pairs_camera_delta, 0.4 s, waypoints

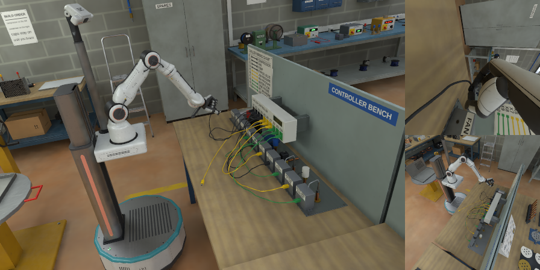R 121 -171 2080, 82 40 41, -23 -44 87, 2, tips 26 50 155, 25 83 157, 9 64 88, -14 61 79, -32 60 72. Base. Camera 912, -11 -88 -47

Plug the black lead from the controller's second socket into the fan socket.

grip=-2 thumb thumb_x=+2 thumb_y=+11 thumb_z=-5 index index_x=+1 index_y=-9 index_z=-4 middle middle_x=+0 middle_y=+0 middle_z=-1 ring ring_x=+0 ring_y=+0 ring_z=+0 little little_x=+0 little_y=+1 little_z=-1 | base forward=+0 left=+0 turn_left=+0.0
